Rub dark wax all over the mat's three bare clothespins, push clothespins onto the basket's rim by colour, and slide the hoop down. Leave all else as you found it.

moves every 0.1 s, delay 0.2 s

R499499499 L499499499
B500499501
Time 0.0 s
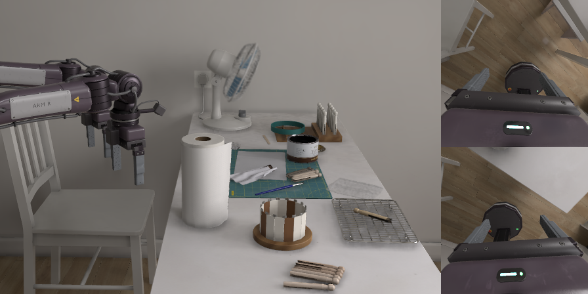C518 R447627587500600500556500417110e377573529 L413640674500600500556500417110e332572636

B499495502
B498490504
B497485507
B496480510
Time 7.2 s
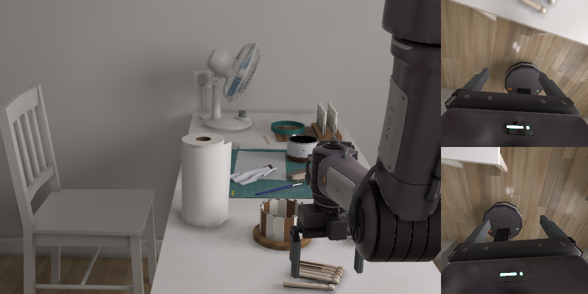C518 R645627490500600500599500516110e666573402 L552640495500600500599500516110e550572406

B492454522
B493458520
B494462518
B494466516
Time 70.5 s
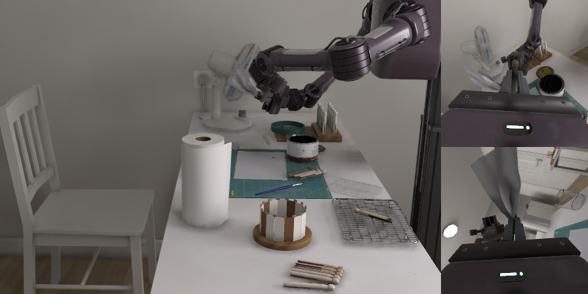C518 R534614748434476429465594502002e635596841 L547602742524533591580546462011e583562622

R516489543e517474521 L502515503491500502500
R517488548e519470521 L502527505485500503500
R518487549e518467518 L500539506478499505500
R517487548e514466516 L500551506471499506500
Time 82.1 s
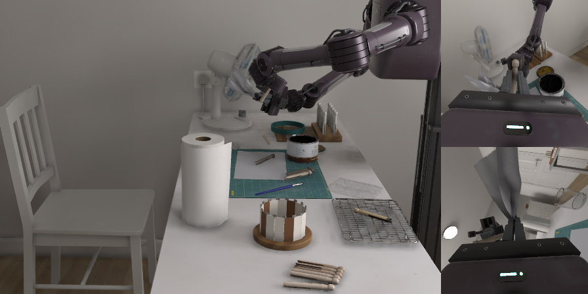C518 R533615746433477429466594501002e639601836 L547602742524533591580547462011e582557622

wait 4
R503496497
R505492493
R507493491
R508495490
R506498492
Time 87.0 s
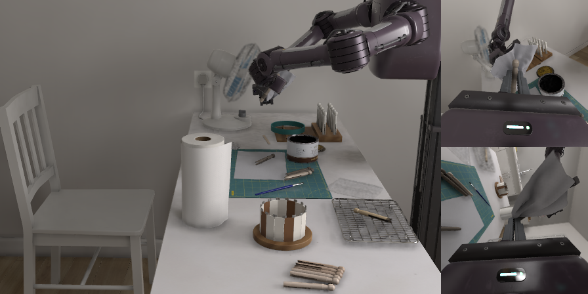C518 R542617746494512401486402489002e609565847 L547602742524533591580547462011e582557622

R505500492502497528500
R499497492501498515500
R493494492
R491494495
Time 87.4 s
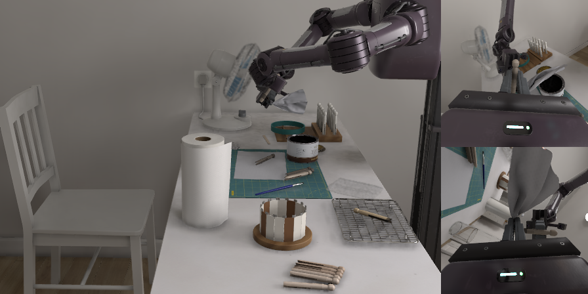C518 R545618741493511401556419487002e606563846 L547602742524533591580547462011e582557622

R493497498
R493502498
R492507498
R494506498
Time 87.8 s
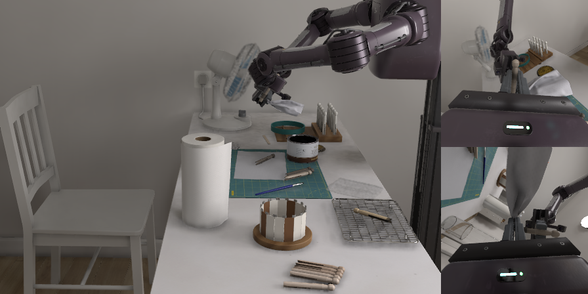C518 R542616738494512401560421487002e604563844 L547602742524533591580547462011e582557621

R499501499
R505493501
R510485502
R514479503
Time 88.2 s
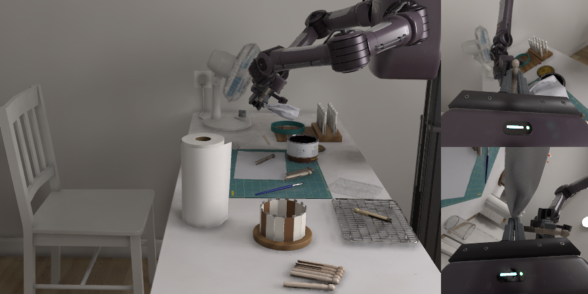C518 R539619738494512401560421487002e602565842 L547602742524534591580547462011e582557621

R514478503499501500500
R510483501497504500500
R505488498494509499500
R501493495489519497500
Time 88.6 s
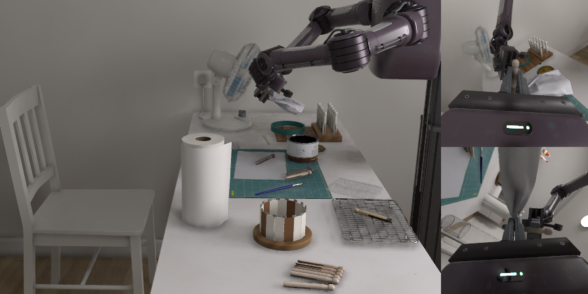C518 R544612739493512401559421486002e607560847 L547602742524533591579547462011e582557621

R498494492483528495500e517529501
R497494492479532495500e512538493
R497495493478531496500e506543485
R496498495481525497500
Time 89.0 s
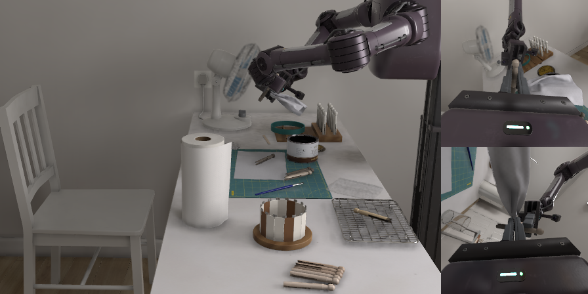C518 R545609738467498405551415484002e614567850 L546602742523534591580547462011e583557621

R494502497487517498500
R491509496493509499500
R488516496
R486519496
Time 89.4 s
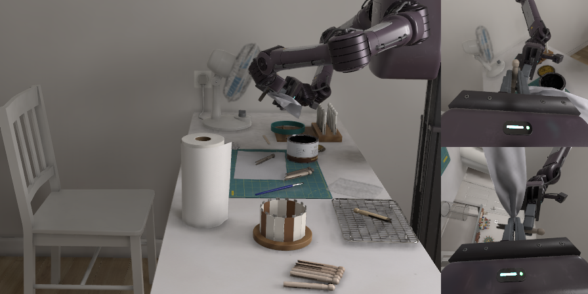C518 R544609736437479425542410490002e616583843 L546602742523534591580548462011e582557621

R486518496
R491513496
R498507496
R506504495
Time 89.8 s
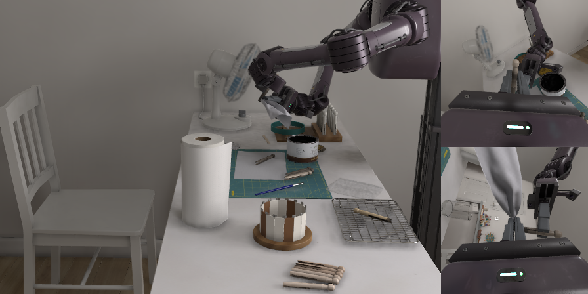C518 R539615735434476429541409492002e614589838 L546602742523534591579548462011e582557621

R513503494
R514500496
R512498501
hold
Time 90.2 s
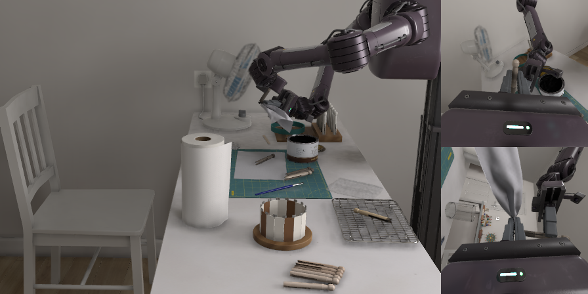C518 R540618732434477429541409491002e614591836 L547603742524533591580546462011e582557622

R503499501
hold
hold
hold
R503498505
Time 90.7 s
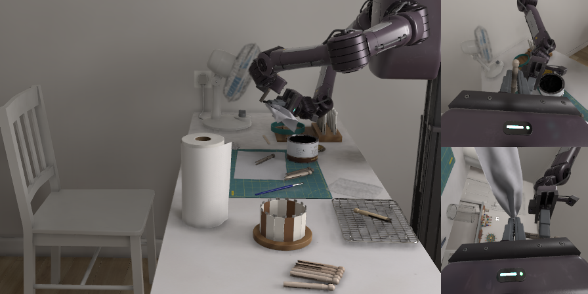C518 R543618733434477429541409491002e615590837 L547603742524533591580547462011e582557622

R505496512
R509494524 L501501501499500500500
R513491534e514481521 L501504502497500500500
R516489542e519475525 L500514504492500502500
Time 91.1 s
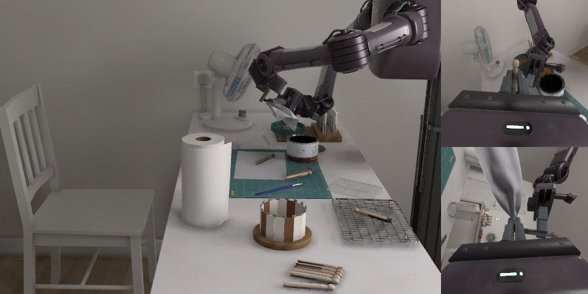C518 R544617735433477429541409491002e617589839 L547603742524533591580547462011e582557622

R517487547e524472525 L498526506486500503500
R517486550 L496539509478499504500
R517487549 L495549511472499506500
R517488545 L494554511469499507500
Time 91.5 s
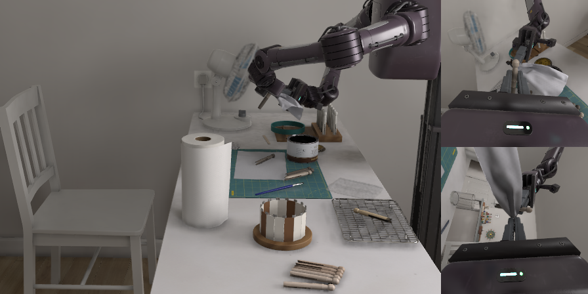C518 R551612756433477429541409491002e626578850 L546612744523548584579542455011e579556625

R515489539 L493555510467498508500e470489558
R511492528 L493555509467498508500e474489568
R507495517 L492553508468498508500
R503497508 L493551507469498508500
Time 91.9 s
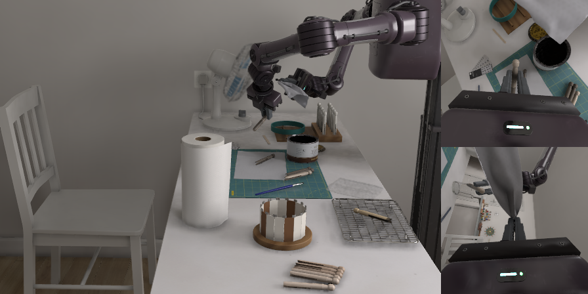C518 R557608773433477429541409491002e639565858 L544633749516580557576527441011e566552645

L494546506472498508500
L496537505478498506500
L498529503485498504500
L500522501492499503500
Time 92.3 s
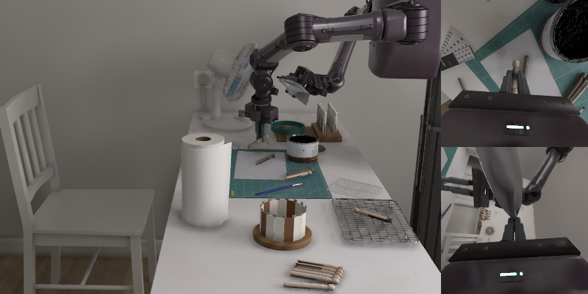C518 R559607779434477429541409492002e642562858 L539658753503599511576505435011e561553680

L501518499
L501515498
L501513499
L501508500
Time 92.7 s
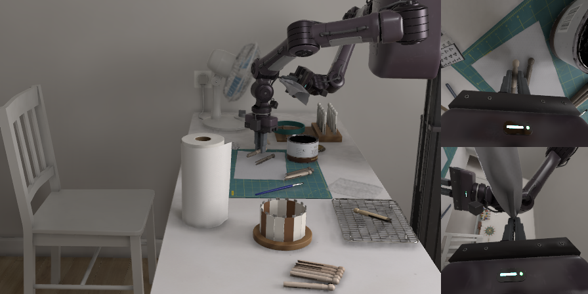C518 R559607779434477429541409492002e642562858 L539667754500600500577500436011e565559695

L501504499500500500511
hold
hold
L501499499
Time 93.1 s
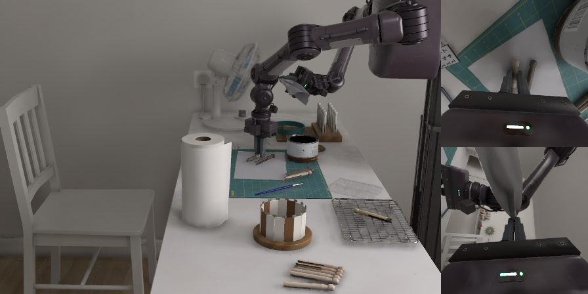C518 R559607778434477429541409492002e642562858 L539671754500600500577500436011e566562696

hold
hold
hold
L501496499
L500494497
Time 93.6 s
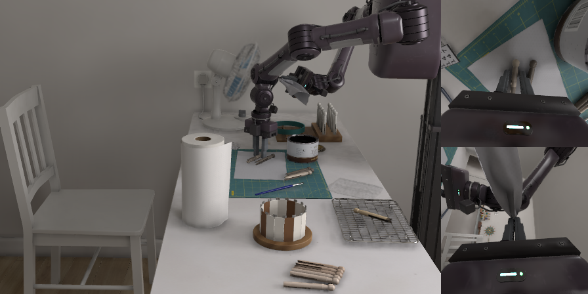C518 R559607778434477429541409492002e642562858 L539671754500600500577500436022e566562696

L494495490
L488498484
L485499480
L484499478
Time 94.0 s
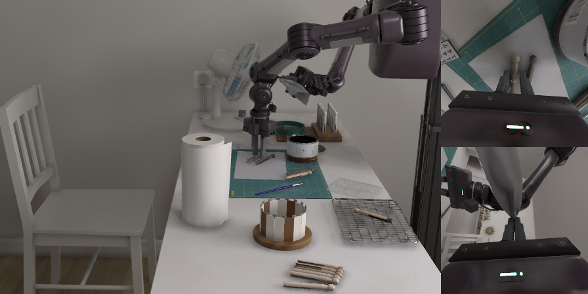C518 R559607779434477429541409492002e642562858 L538670752500600500577500436022e565561694

L488501483
L494503491
L499503496
L501501499500500500478
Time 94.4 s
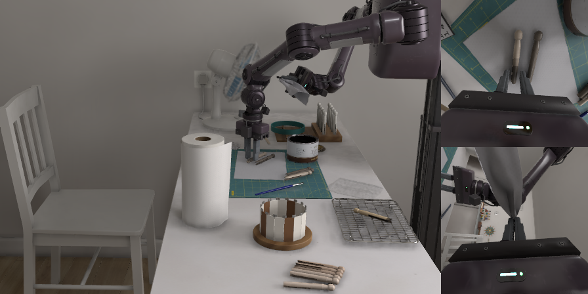C518 R559607778434477429541409492002e642562858 L531670744500600500577500436022e564560690

L501500499
L501500499
hold
hold
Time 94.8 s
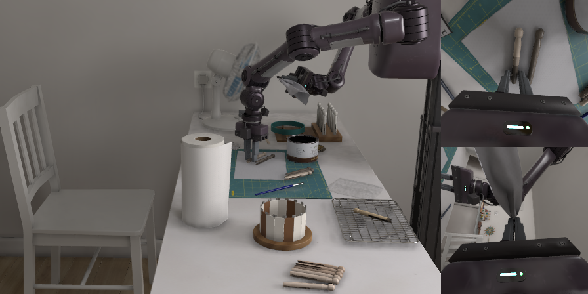C518 R559607779434477429541409492002e642562858 L530671743500600500577500436013e564561690

hold
L501498499
L501494499e499494502
L501489499
L502480499
L502472499502500500500
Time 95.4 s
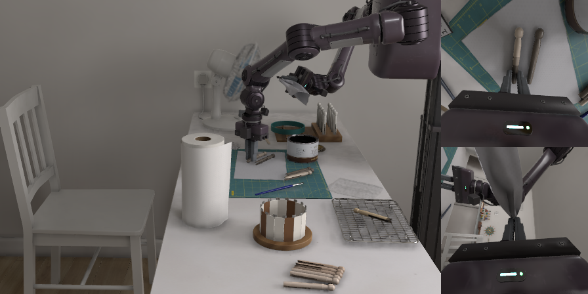C518 R559607778434477429541409492002e642563858 L530670743500600500577500436011e563560690

L504472498507501498500
L508474499512501496500
L511476500520501495500
L514477500527502493500
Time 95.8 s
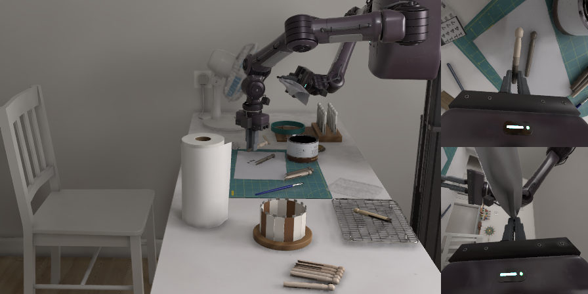C518 R559607779434477429541409492002e642563859 L531661744500600503577502436011e561553683

R501500497 L517475499531502492500
R502500495 L518473499533502492500e517512437
R503502488 L518471500534502492500e522516445
R505504478499500499500 L517471500534502493500e525521453
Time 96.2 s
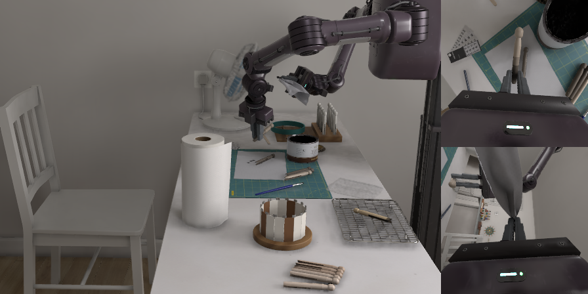C518 R559607778434477429541409492002e642563858 L535651744509593535576516437011e563554656

R506507466498499497500 L516472498533501493500e525522462
R508509455497499497500 L515473497531501493500
R509510450497499497500 L512478496525501495500
R509510450497499497500e477530483 L508485496517501497500
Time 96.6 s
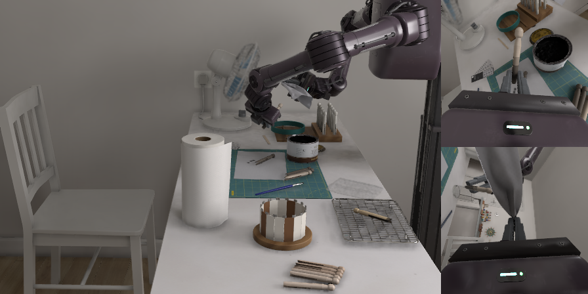C518 R560609769434477429539408493002e638567857 L544637743521559578578538451011e573561634

R508508455498499497500e479527482 L505492499509501498500
R507506464498499498500e484522484 L503497500504500499500
R505505476
R504503487500500499500
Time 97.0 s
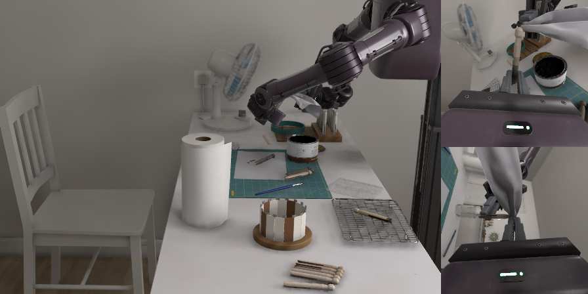C518 R563613749434476429536407498002e629580850 L547629742524535590580546461011e579567628

R502501495500500499500
hold
hold
hold
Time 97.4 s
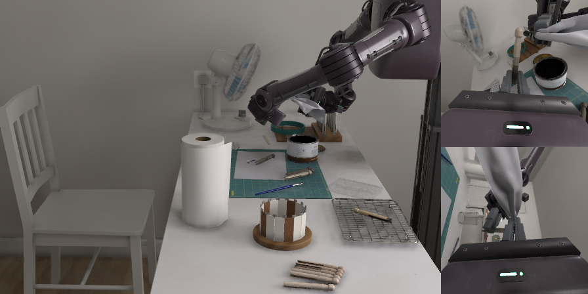C518 R565615740433477429534406499002e626585846 L547629742524533591580547462011e579567628

R501499500
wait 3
R498494499500500501500
R496490498501501502500
R494491501501501502500
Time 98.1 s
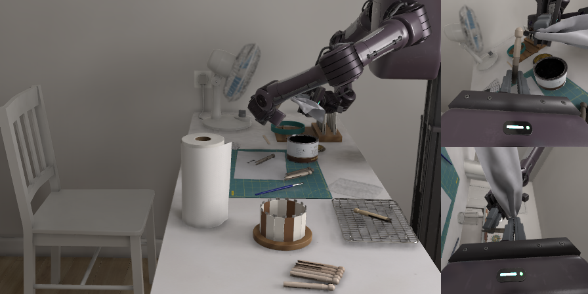C518 R565615740433477429534406499002e626585847 L547629742524533591580547462011e579567628

R493494504
R494500503
R494505501
R493509499
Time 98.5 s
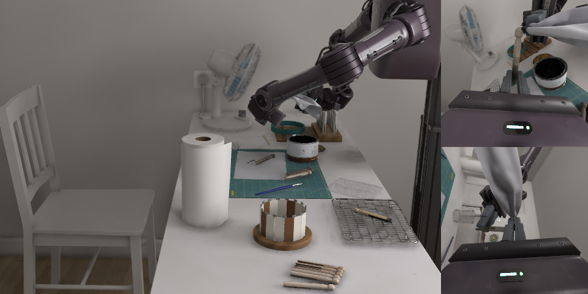C518 R562611741433476429536407498002e626583847 L547629742524533591580547462011e579567628

R492513498
R491517499
R489521499
R488518498
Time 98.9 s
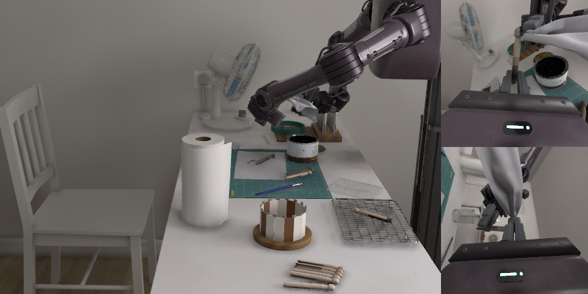C518 R559613740434474429537407499003e624586845 L546630742523534591581546463011e580567628

R489518498
R495512497
R502504495501500500500
R510498494504495500500
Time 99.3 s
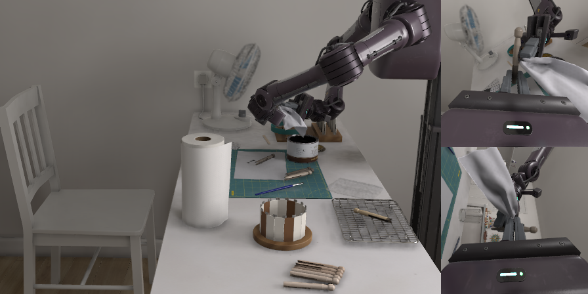C518 R554623739434476429536407498002e622590841 L547629742524533591580546462011e579567628

R516494495509488501500
R518488502515478503500e493453527
R518482509520470504500
R518480513522466504500
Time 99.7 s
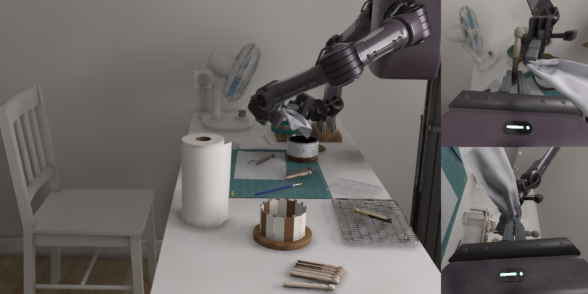C518 R556623737437479425536407496002e622586843 L547629742524533591580547462011e579567628

R517481514520467504500
R509485511513476502500
R500489506507487501500
R495494501503495501500
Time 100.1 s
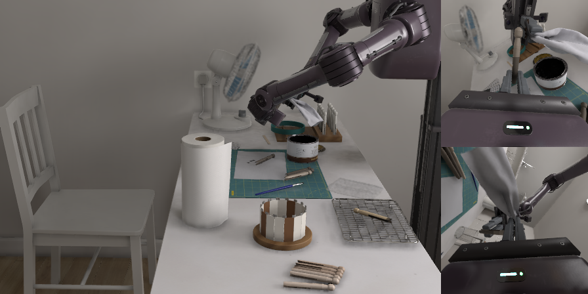C518 R564615742482505402547413487002e621562854 L547629743524533591580546462011e579567628

R493499499
R491507499
R489513498
R487518497
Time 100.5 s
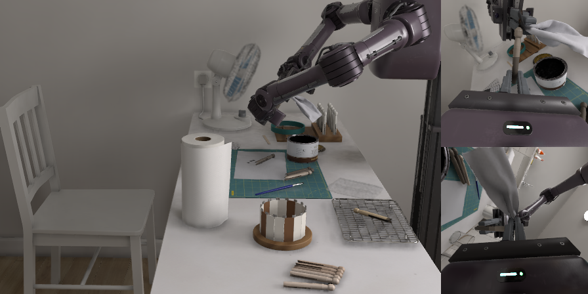C518 R563613743494511401549414487002e619558854 L547629742524533591580546462011e579567628

R484523498502501500500
R483524499
R486520498
R496511498
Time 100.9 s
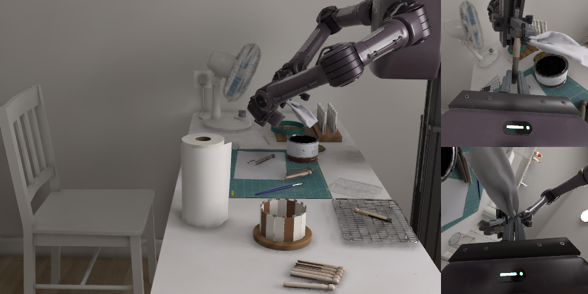C518 R558619742495511401550414488002e613562850 L547630742523533591580546463011e580567628

R507505500500501499500
R512500503499502492500
R512495507499503482500
R508487513498504467500e513493509
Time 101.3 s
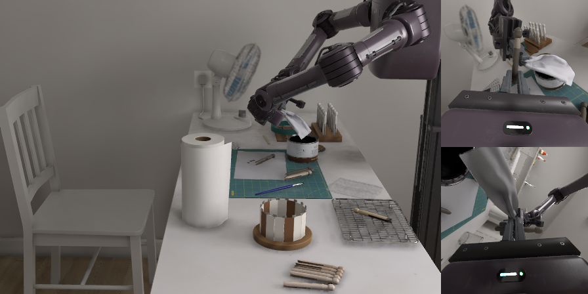C518 R556626742494512401548413487002e611565848 L547629742524533591580546462011e580567628

R504480518497505454500e516491510 L500500500
R502477519497505447500e519490511
R503476519497506444500
R503476518496506444500
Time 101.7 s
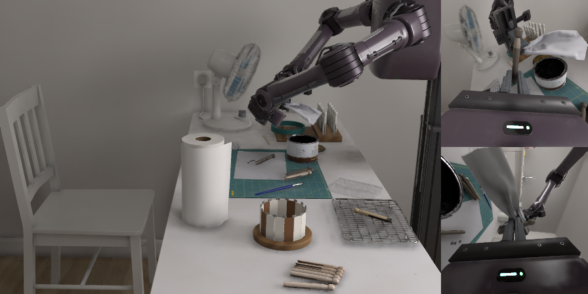C518 R559622747493512401512401488002e618562853 L547629742524533591580547462011e579567628

R502478516496506444500
R499483506497506444500
R495488496497506444500
R493492488497507444500e490505496
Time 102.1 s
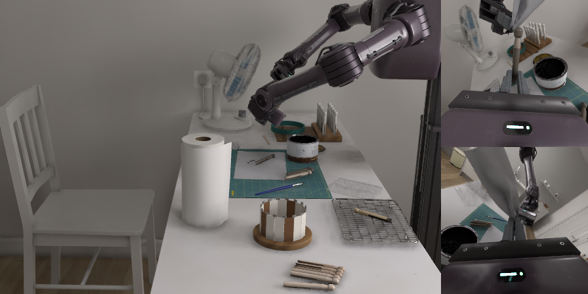C518 R560610756494511401425434497002e627559857 L547629743524533591580547462011e579567628

R492494484497507443500
R491494482497507444500
R492496482497506445500
R493496485497505453500
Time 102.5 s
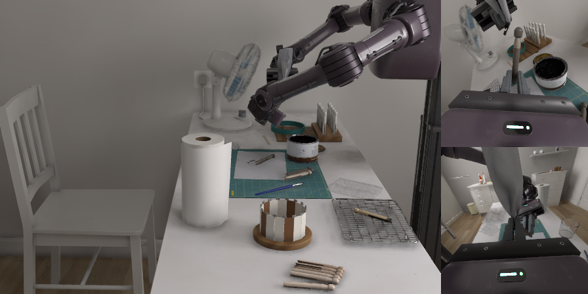C518 R557607753494512401400503506002e625561856 L547629743524533591580546462011e579567628

R495497488498505464500
R501501490499503479500
R506504492499501492500e496502498
R509506495
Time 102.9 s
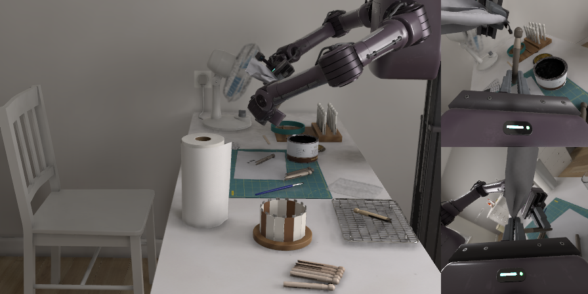C518 R553605745494512401435575513002e622566853 L547629742524533591580546462011e579567628

R509506497
R507503499
hold
hold
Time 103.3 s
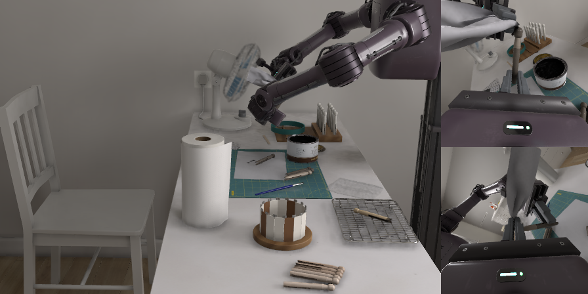C518 R556608743494511401441580513002e622566853 L547629742524533591580547462011e579567628

hold
R498505499
R496509498
R494511498
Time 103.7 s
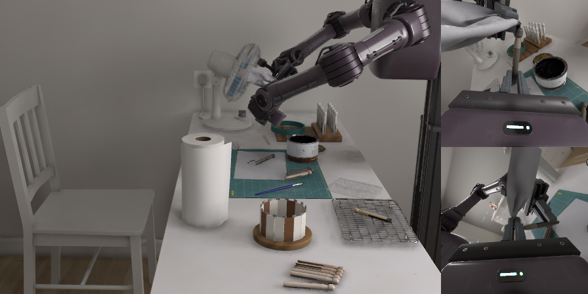C518 R556608743494511401441580512002e622566853 L547629742524533591580547462011e579567628

R493513498
R492515498
R492516498
R490518497
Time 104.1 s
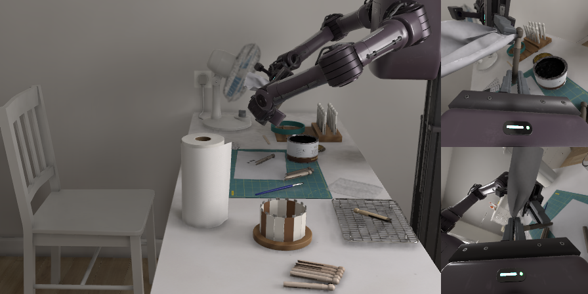C518 R553612742494511401441580512002e619569851 L547629742524534591580547462011e579567628

R489518497
R491509498
R494498499500501499500
R497489501497507499500
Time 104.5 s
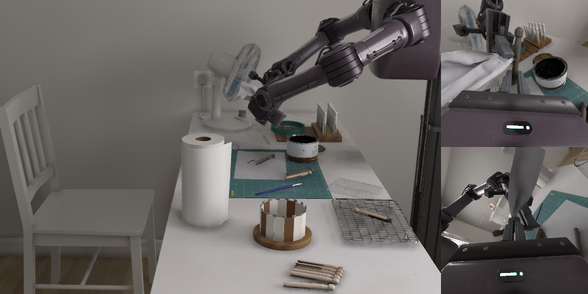C518 R548620742494511401441580512002e614573847 L547629742524533591580547462011e579567628

R500483504493514499500
R508480508486523497500e537508512
R516480511481531496500e545511511
R519480513478533497500e542515505
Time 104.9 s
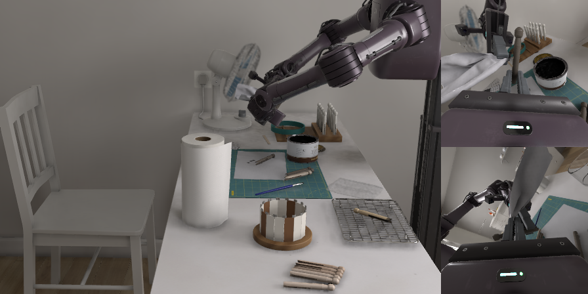C518 R546617742487508401443581514002e619574849 L547629742524533591580547462011e579567628

R518482513478531497500e531519498
R515489507484522498500
R511498499492511499500
R506503495497504500500
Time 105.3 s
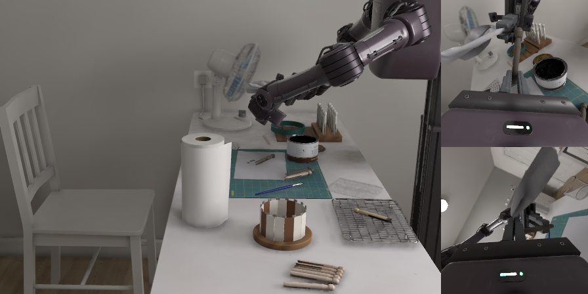C518 R553608747441481421455588512002e636580852 L548629743524533591580547462011e579567628

R503506495
R498511496
R493516496500500500500
R489521496
